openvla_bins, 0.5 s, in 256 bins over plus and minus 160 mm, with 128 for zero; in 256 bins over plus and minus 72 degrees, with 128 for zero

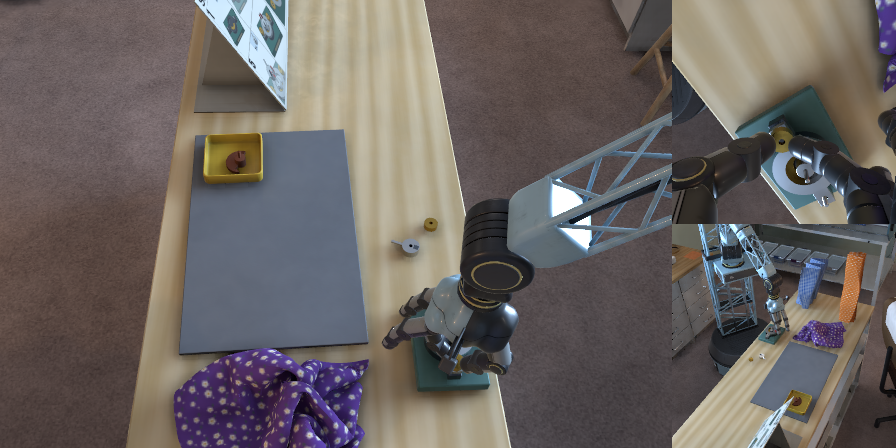R 177 193 961, -2 60 80, -85 -43 30, 11, tips 0 -20 174, 30 95 176, 0 14 176, -30 98 175. Camera 952, 2 -60 -80

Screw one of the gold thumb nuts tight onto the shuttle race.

129 128 128 128 157 166 0 128 124 130 128 135 125 128 135 131 128 132 126
